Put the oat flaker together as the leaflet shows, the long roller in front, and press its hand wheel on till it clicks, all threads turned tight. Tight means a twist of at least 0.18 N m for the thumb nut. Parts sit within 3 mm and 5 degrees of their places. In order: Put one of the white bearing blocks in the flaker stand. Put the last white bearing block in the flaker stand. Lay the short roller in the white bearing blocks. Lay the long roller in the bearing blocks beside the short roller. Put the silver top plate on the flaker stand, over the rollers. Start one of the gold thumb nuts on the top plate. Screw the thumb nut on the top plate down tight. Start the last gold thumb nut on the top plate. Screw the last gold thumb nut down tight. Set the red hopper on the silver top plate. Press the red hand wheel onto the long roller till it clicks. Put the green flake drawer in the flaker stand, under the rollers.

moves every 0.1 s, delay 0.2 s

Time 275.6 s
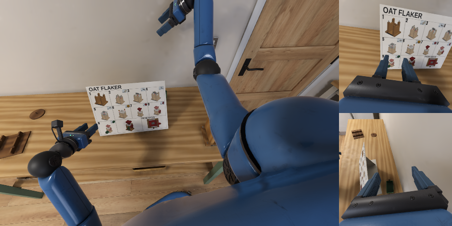C552 R488559427424563519504475597086e536574355 L410629330504546589600500496037e439655227

R500519500e500519500 L500519500e500520501
R500519499e500520500 L500519500e499520501
R500520499e500521500 L500520499e500520500
R500519500e500519500 L500519499e500520500
R500519500e500519500 L500520500e500520500
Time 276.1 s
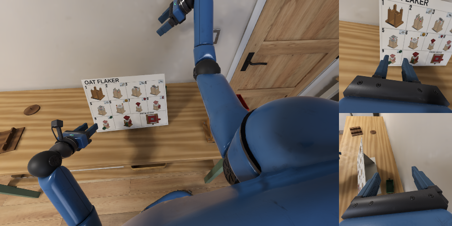C552 R488558427424563519504475597086e536575355 L410628330504546589600500496037e439656227

R500519500e500520500 L500519500e500520501
R500520500e500520500 L500520500e500520500
R501518500e500519500 L500518500e499520501
R501514499e500515500 L500514500e498519504
R500509499e500510500 L500509499e498514504
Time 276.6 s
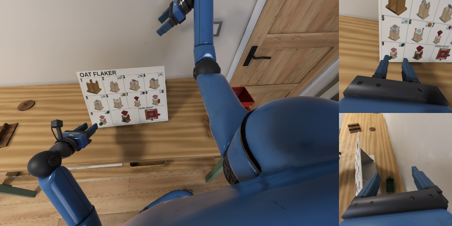C552 R488558427424563519504475597086e536575355 L410629330504546589600500496037e439656228

hold
L500500500
hold
hold
R500501500
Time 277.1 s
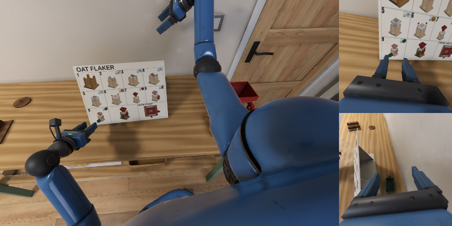C552 R488556427424563519504475597086e536572355 L410627330504546589600500496037e438655229

hold
R499504505498501500500
R496510513496504501500
R494521520492506502500
R493533525489506503500
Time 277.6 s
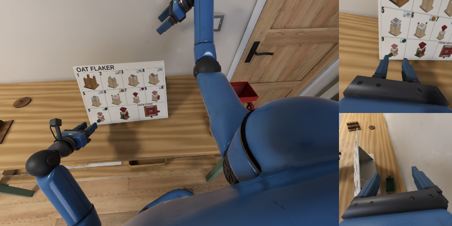C552 R488557428425563519504476597086e536572355 L410627330504546589600500496037e438655229

R495543518491504502500
R498550506495501500500
R501554496498499500500
R503554491499498500500
R504554488498497500500
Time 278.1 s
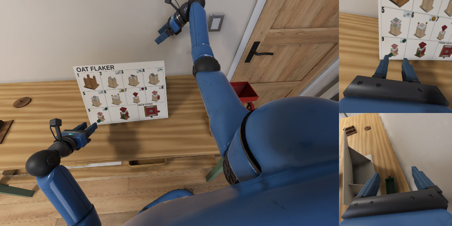C552 R485577436424563515512491599086e535573355 L410627330504546589600500496037e438655228

R504552486498497500500
R505552485498498500500
R504552485497499500500
R504548486496499500500
R503543488497500500500
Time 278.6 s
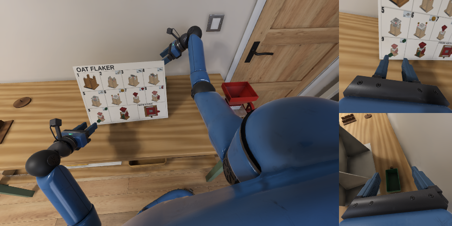C552 R487609429424564509508495600086e537602348 L410627330504546589600500496037e438655228

R502532491498501500500
R502520494498501500500
R501509497
hold
hold
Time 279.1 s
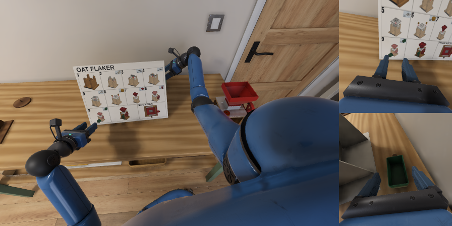C552 R488627424423564507508500600086e538611344 L410627330504546589600500496037e438655228

hold
hold
R501500500
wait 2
R498505501500500500496
R494511502500499500500
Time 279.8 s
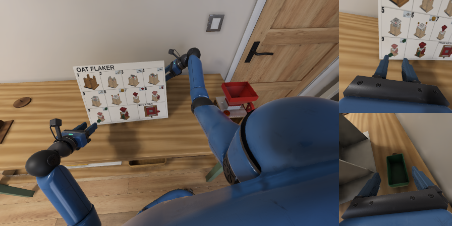C552 R489628424423564506508500600086e538611343 L410627330504546589600500496037e438655228

R491515502
R490515502
R490515502500500499500
R492514501
R493511500500500500500
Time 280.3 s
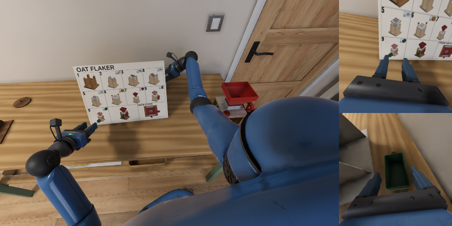C552 R485633425423564506507500600082e536611343 L410627330504546589600500496037e438655228

R495509500
R497504500
hold
hold
hold
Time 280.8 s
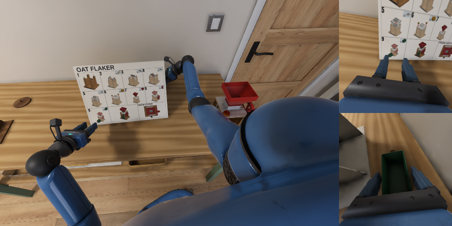C552 R482639425424564505507500600082e535611343 L410627330504546589600500496037e438655228

R500500500500500500475
hold
hold
hold
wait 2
R500495500
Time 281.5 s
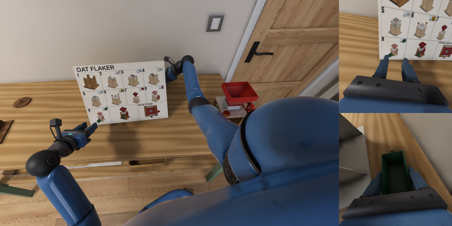C552 R482639425424564505507500600068e535611343 L410627330504546589600500496037e438655228

R500488500
R500480500
R500473499
R500468499502498500500
R500467500504496500500
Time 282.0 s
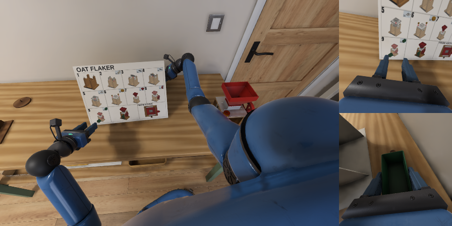C552 R482635426424565505507500600068e534610344 L410627330504546589600500496037e438655228

R500473500504497500500
R500482500503498500500
R500490500
hold
hold
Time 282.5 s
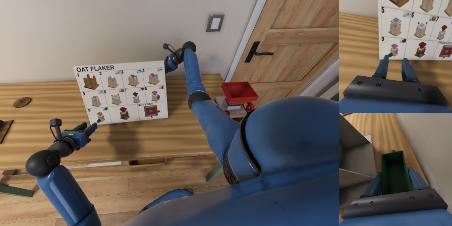C552 R482620426424565506503495600068e534606346 L410627330504546589600500496037e438655228

hold
R500498499 L500498499
R500494499e500495500 L500494499e500495500
R500488500e500488500 L500488500e500488500
R500481500e500482500 L500482500e500482500
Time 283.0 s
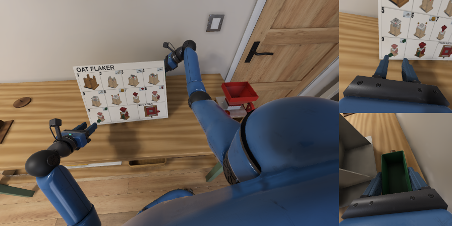C552 R482619425424564505503495600068e534605346 L410627330504546589600500496037e438655228

R501477499e500479500 L500478499e499480501
R501474499e500478501 L500474499e498479503
R500475500e500478501 L500475500e498479503
R500478500e500479500 L500479500e500480501
R500480499e500480500 L501481500e500480499
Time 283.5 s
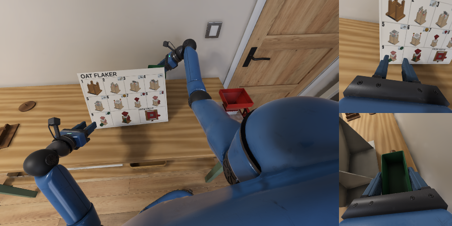C552 R482617426424564505503495600068e534604347 L410625330504546589600500496037e437654230

R500479499e500480500 L501480499e500480499
R500480500e500480500 L500480499e501480499
R500480500e500480500 L500480499e500480499
R500480500e500480500 L500480500e500480500
R500480499e500480500 L500480500e500480500
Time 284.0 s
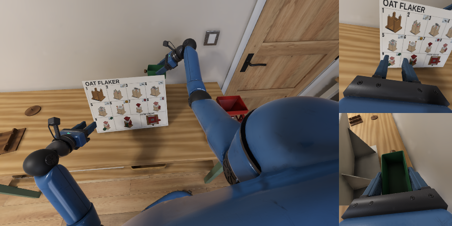C552 R482617426424564505503495600068e534605347 L410625330504546589600500496037e437655230

R500480499e500480500 L500480500e500480499
R500480499e500480500 L500480499e500480499
R500479500e500479500 L500480499e500480500
R500479500e500480500 L500480500e500480500
R500480500e500480500 L500481500e501480499
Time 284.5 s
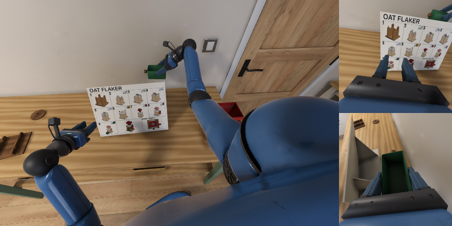C552 R482617425424564505502495600068e534606347 L410625330504546589600500496037e438655229

R500484499e501482499 L500484500e502480497
R501490499e501487499 L500489499e502485496
R501495500
L500499500
hold
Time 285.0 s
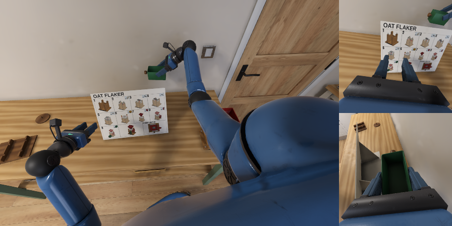C552 R482619426424564505503495600068e534605347 L410627330504546589600500496037e438655228

hold
hold
R497493490503497500500
R494487480507494500500
R489480469511491501500
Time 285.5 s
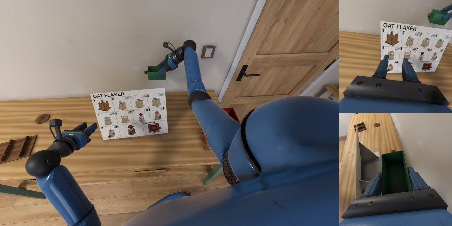C552 R482619425424564505502494600068e534605346 L410627330504546589600500496037e438655228

R486474460515489503500 L500499499
R484470455518489504500
R484470454519490504500
R484473453518491504500
R483478452516491505500
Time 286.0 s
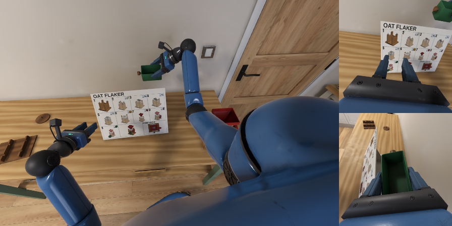C552 R475606406420560509486467593068e532618338 L410627330504546589600500496037e438655228

R482488450514491506500
R481499449511492505500
R482512450506492504500
R484524453502493503500
R486534459497494502500
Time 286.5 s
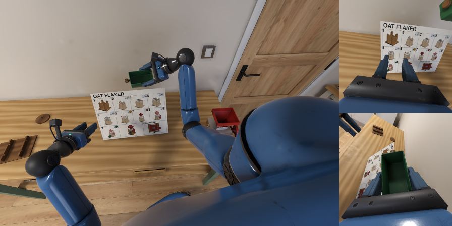C552 R466600379414550512477443579068e528632326 L410627330504546589600500496037e438655228

R488541463494494500500
R490545466491495498500
R491547469490495496500
R492548470489494495500
R492548470488494494500
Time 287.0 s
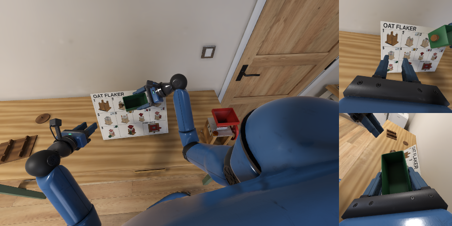C552 R459621358414550498469450581068e529646306 L410627330504546589600500496037e438655228

R492548470488493492500
R493548470488492491500
R494548470488492490500
R494547470488492489500
R494546470489493489500
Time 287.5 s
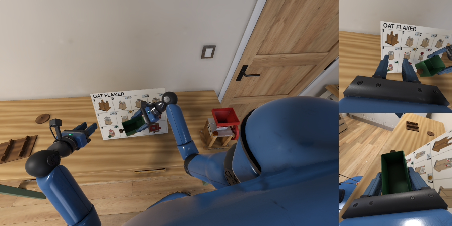C552 R455648341423559474452475584068e530651293 L410627330504546589600500496037e438655229

R494545472490495491500
R495539478493497494500
R497532486496499496500
R499526493498500498500
R499520498
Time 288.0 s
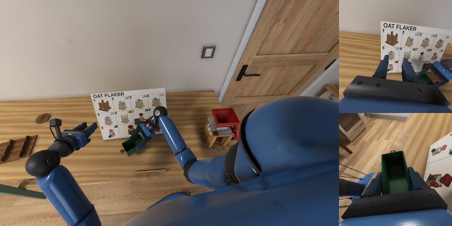C552 R451674326437564456442499581068e529653286 L410627330504546589600500496037e438655229

R500514500
R500509501
R500504500
hold
R501500500
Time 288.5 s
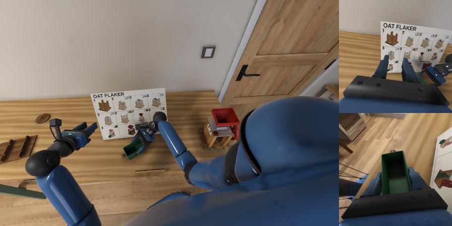C552 R451681326437564456442500581068e530654285 L410627330504546589600500496037e438655228

hold
R500500500500500500510 L500500500500500500505
hold
hold
hold
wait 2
